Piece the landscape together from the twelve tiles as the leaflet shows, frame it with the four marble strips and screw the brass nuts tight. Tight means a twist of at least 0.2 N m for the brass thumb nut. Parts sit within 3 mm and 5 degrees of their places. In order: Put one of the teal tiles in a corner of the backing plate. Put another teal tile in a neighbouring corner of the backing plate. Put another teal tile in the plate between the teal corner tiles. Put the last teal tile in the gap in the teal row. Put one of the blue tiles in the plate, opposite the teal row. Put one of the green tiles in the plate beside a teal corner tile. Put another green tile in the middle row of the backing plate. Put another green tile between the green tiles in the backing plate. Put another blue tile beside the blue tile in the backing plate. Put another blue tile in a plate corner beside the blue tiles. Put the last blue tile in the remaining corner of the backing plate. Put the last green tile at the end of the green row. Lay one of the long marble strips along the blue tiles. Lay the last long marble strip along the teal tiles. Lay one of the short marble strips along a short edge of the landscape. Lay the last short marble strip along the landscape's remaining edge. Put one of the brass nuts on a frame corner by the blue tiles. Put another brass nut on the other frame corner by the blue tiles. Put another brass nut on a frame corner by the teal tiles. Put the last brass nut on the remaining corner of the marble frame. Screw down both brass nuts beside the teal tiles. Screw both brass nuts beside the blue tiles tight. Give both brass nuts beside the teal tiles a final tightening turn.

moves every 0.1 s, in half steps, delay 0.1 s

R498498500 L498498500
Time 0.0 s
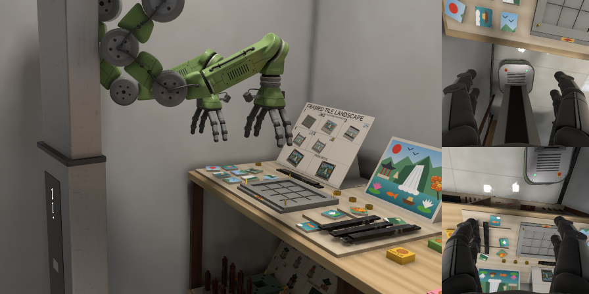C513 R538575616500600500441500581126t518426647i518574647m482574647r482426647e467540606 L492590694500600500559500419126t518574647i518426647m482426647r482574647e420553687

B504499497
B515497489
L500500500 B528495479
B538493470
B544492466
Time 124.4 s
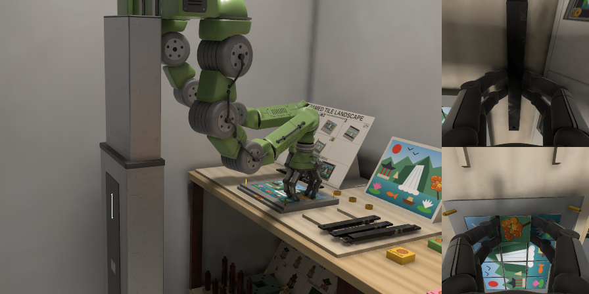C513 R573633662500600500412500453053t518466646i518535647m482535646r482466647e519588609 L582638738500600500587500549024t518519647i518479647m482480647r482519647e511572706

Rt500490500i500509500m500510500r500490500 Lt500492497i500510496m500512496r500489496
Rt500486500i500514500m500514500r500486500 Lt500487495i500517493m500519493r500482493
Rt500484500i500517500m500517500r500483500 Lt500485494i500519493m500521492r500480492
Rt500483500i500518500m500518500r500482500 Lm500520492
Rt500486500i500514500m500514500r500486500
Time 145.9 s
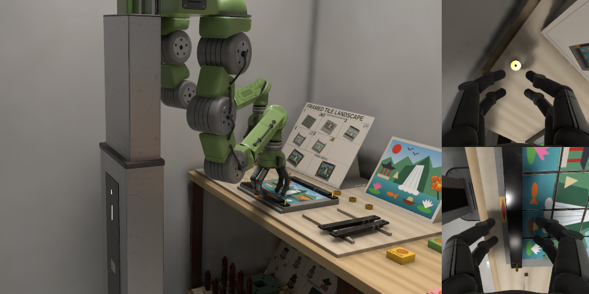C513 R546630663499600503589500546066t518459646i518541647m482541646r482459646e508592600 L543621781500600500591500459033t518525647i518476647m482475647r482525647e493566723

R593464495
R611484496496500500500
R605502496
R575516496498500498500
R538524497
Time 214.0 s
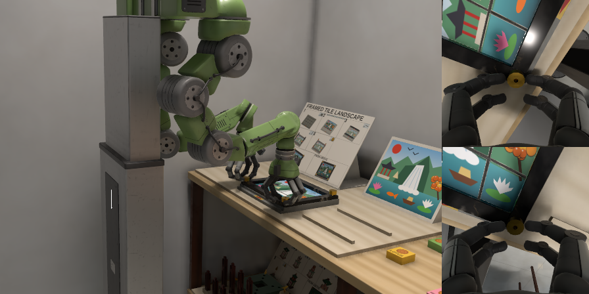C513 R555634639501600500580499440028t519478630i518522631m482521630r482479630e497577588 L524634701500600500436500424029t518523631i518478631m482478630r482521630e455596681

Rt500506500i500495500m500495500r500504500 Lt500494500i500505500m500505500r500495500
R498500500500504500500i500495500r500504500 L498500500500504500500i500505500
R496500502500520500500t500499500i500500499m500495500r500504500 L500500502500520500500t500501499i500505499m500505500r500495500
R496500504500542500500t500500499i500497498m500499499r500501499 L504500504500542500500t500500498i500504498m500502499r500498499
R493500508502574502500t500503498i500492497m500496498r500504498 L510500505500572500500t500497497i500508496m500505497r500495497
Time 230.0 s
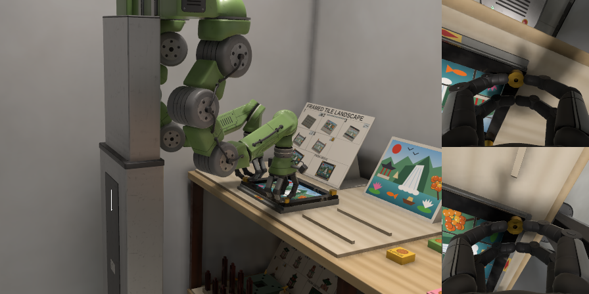C513 R554633646501600501428501431020t519482631i518518631m482507627r482493626e501586591 L531634701499600500434499575020t518518631i518482630m482492626r482508626e459591682

R516500505500614502500t500502499i500494498m500505502r500495502 L503500482500612500500t500497498i500505498m500496502r500504502
R516500501500612500500i500495498 L501500482500612500500i500504498m500496502r500504502
R516498497500612500500i500496498m500503501r500497501 L497500482498612500500t500497499
R517498493500614500500i500495498m500501501r500499501 L493498483498612500500i500505498
R515500491500614500500t500504498i500493497m500499500r500501500 L491498485500614500500t500495498i500507497m500501499r500499499
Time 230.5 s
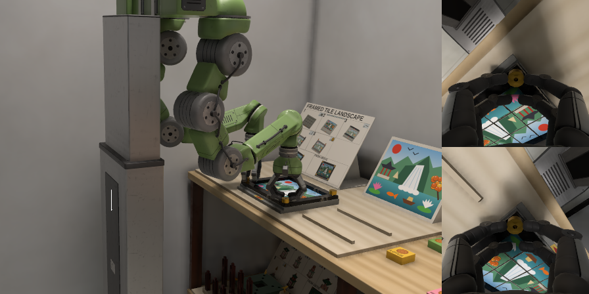C513 R559633647501600501404500528021t519481631i518518631m482513629r482487629e504589595 L532634697499600500532500595021t519519631i518482631m482487629r482513629e458586682

R511500489502612500500t500505497i500491496m500497498r500503498 L487500487500614500500i500508496m500503498r500497498
R509500485502612500500t500506497m500496498r500504498 L485500491498612500500t500495497i500509496
R505498484500612502500i500491496 L483498493498612500500t500495497m500503499
R501498482500614502500 L482498497500614500500
R499500482500614500500 L482498501500614500500m500501500r500499500e480476496
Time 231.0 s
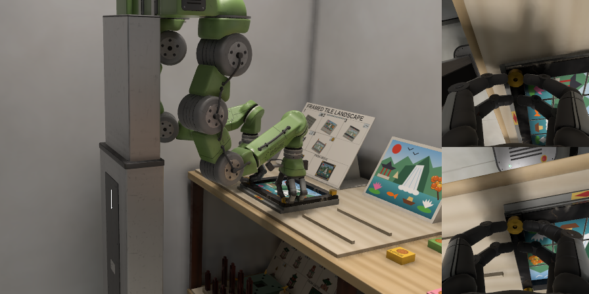C513 R562633644501600501477499597020t519482630i518518631m482510628r482490628e505593595 L528634694499600500598501519021t519518630i518482631m482490627r482511627e454582681

R495500484500612500500 L484498505500612500500e482476497
R491498483500612500500t500505498i500493497m500501501r500499501 L485498507498612500500t499495498m500499500e484478497
R489498487500612500500t500504498m500502501r500498501e489508491 L487498509498612500500t499496499m500499501r500501501e488488497
R487500489502612500500i500494497m500503501r500497501e487500489 L489498513500614500500i501508497m500498501r500502501e490494497
R485500491502614500500t500503499m500503501r500497501e487498489 L493498515500614500500t500497498i501507497m500498501e496500498
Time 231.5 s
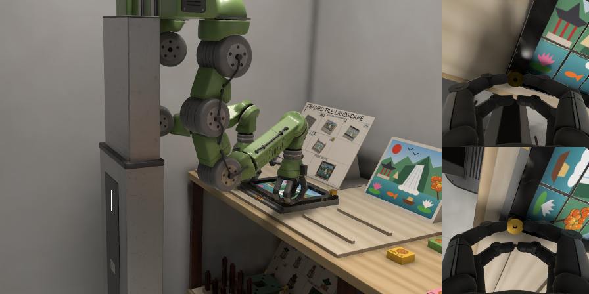C513 R560634639501600500573499569020t519482631i518518631m482510628r482490628e503596594 L524633695499600500566500425021t518518631i518482631m482490627r482510627e450577680

R482500495502606502500i500495498 L495500514500606500500i501506497m500498501r500502501e498496498
R488498497500568502500i500494497 L497500508500568500500i501506497m500498501r500502501e500496498
Rt500504498i500493497m500499500r500501500 Lt500497499
R498500500500504500500 L500498500500504500500i501506497
Rt500503498i500495497m500501500r500499500 Li501507497
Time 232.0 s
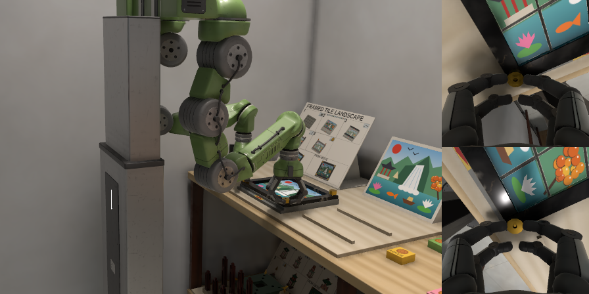C513 R558633638500600500600500504021t519481631i518518631m482513629r482488629e501597592 L523634698499600500500500400021t518518631i518481631m482488629r482513629e449576680

Ri500495498 Li501506497
Rt500502499i500496498m500501500r500499500 Lt500498499i501504498
Rt500501500i500498500m500499500r500501500 Lt500499500i500501500
R500498500500490500500t500499500i500501500m500499500r500501500 L500500498500492500500t500501500i500499500
R506498500500452500500t500499500m500501500r500499500 L501500492500456500500t500502500i500499500m500498500r500502500
R512500503500410498500t500498500i500502500m500502500r500498500 L501500486500418500500t500502500i500498500m500497500r500503500
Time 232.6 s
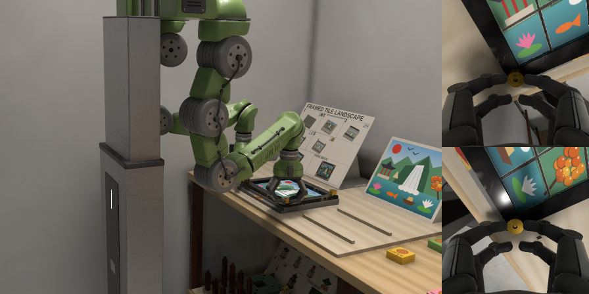C513 R558633638500600501600500506023t519481631i518519632m482512629r482488629e501597592 L523633698499600500502500400023t518519631i518480631m482488629r482513629e449576680

R515500507500390498500t500497500i500502500m500503500r500497500 L503500484500398500500t500503500i500498500m500497500r500503500
R513500509498388498500t500495500i500504500m500504500r500496500 L507500487502394500500t500503499i500496499m500496500r500504500
R511498511498388500500t500497499i500502499m500506500r500494500 L509498487502394500500m500496500r500504500
R507498515500386500500t500500499m500506501r500494501 L511498491500396500500i500500499m500495501r500505501
R503498516500386500500t500502500i500499499 L513500493500396500500t500499500m500496501
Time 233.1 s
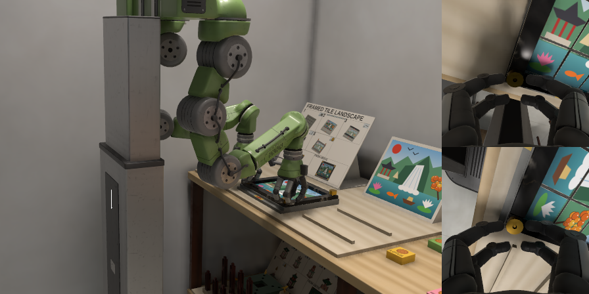C513 R561634640500600500554500584031t519476631i518523631m482517629r482483629e504594594 L525633695499600500578501438031t518523630i518476631m482483629r482518629e451581681

R501498516500388498500r500497501 L514500495500394500500i500502500m500497501r500503501
R497498516500388498500m500501501 L514500497500394500500m500498501
R493500515500386498500m500501501r500499501 L514500503502394500500r500501501
R491500513500386500500e498482498 L514498505502396500500
R487500511500386500500e496480498 L513498507500396500500
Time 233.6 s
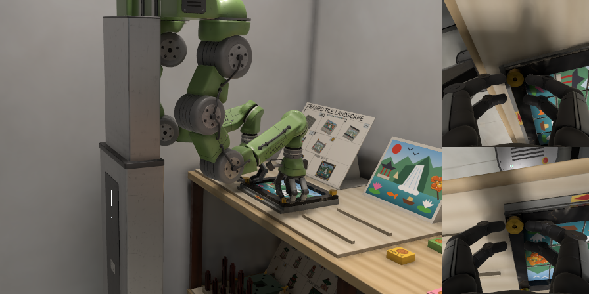C513 R561633645501600501453500588029t519478631i518522631m482521630r482478630e505591595 L529634694499600500595501530029t518522630i518478630m482479630r482522630e455586681

R485498509500386498500e494484494 L511500509500396500500
R481498507500388498500e491486491 L507500513500394500500
R482498503500388498500e491484491 L505498514502394500500
R482498501500394500500e491486489 L503498512502402500500
R488498499500434500500e494492494 L499500508500440500500
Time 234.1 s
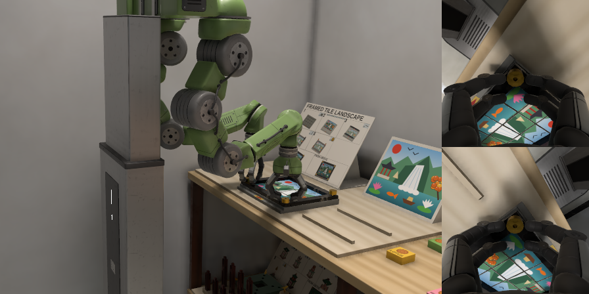C513 R557634647501600501400501503029t519478631i518522631m482522631r482478631e503586594 L532634697499600500529500596028t518522630i518478630m482478630r482522631e459589682

R496500498500476500500e498498498 L498500504500478500500
L498500500
hold
R498498500
hold
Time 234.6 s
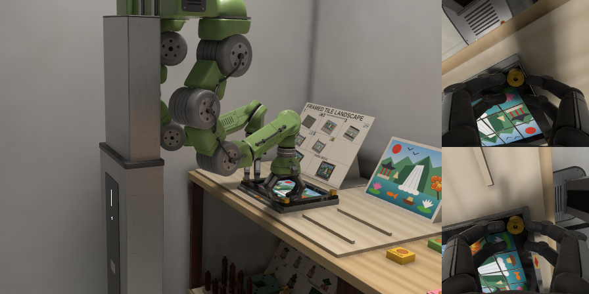C513 R556634647500600501404500474029t519478631i518522631m482522631r482478631e503585593 L532634698499600500502500600028t518522630i518478630m482478630r482522631e460590682

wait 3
Rt499505500i500495500m500495500r500505500 L496498500500500498500t500495500i500505500m500505500r500495500
R498498498498504500500 L494498500500504496500
R500498498498520500500t500505500i500495500m500495500r500505500 L494498496500520498500i500505500m500505500r500495500
R504498500500542500500t500500499i500498499m500499499r500501499 L495498492500542500500t501501499i500502499m500501499r500499499
R510500499500570500500t500503497i500494496m500496497r500504497 L495498488500576500500t501498498i500506497m500504498r500496498
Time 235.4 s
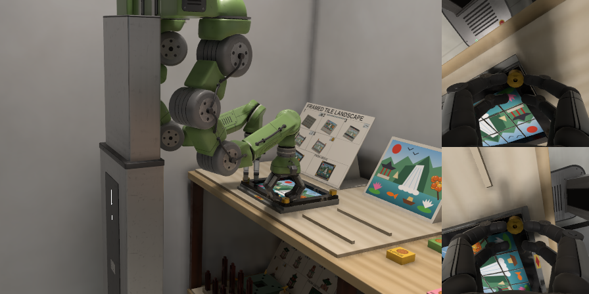C513 R556633647500600500402500480022t518481631i518519631m482517631r482483631e503585593 L532633698500600500508500600023t518519631i518480631m482483630r482517631e459590682

R512500497500594500500t500505496i500491495m500493496r500508496 L493498485500602500500t500495497i500509495m500507496r500493496
R514498495500604498500t500506496i500491495m500492496r500508496 L489500485502614500500t500493497i500509495m500508496r500492496
R515498493500606498500t500507497i500489495m500493497r500507497 L485500487500618500500t500492497i500511495m500507497r500493497
R511498489500606500500t500508497i500489496m500495499r500504499 L483498489500618500500t500492497i500511496r500495499
R509498487500608500500 L481498492500618500500
